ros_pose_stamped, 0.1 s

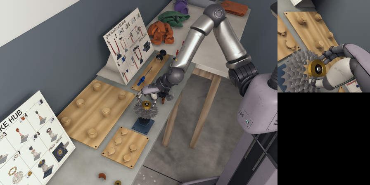R 462 -229 966, 0 0 -100, 88 -48 0, 41, tips 13 12 105, 20 66 105, 5 66 105, -8 36 47. Base. Camera 821 613 1816, -26 -71 -66, -96 27 10
pose: {position: {x: 0.4621, y: -0.2286, z: 0.9656}, orientation: {x: -0.860, y: -0.510, z: 0.000, w: 0.002}}
gripper: {position: 0.0411}
thumb: {thumb_x: 0.0133, thumb_y: 0.0120, thumb_z: 0.1046}
index: {index_x: 0.0200, index_y: 0.0659, index_z: 0.1051}
middle: {middle_x: 0.0047, middle_y: 0.0656, middle_z: 0.1052}
ring: {ring_x: -0.0083, ring_y: 0.0360, ring_z: 0.0466}
base: {forward: 0.0000, left: 0.0000, turn_left: 0.000}

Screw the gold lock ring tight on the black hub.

pose: {position: {x: 0.4621, y: -0.2287, z: 0.9644}, orientation: {x: -0.733, y: -0.681, z: 0.000, w: 0.003}}
gripper: {position: 0.0507}
thumb: {thumb_x: 0.0132, thumb_y: 0.0065, thumb_z: 0.1046}
index: {index_x: 0.0199, index_y: 0.0703, index_z: 0.1051}
middle: {middle_x: 0.0047, middle_y: 0.0701, middle_z: 0.1052}
ring: {ring_x: -0.0083, ring_y: 0.0345, ring_z: 0.0507}
base: {forward: -0.0002, left: 0.0001, turn_left: 0.000}
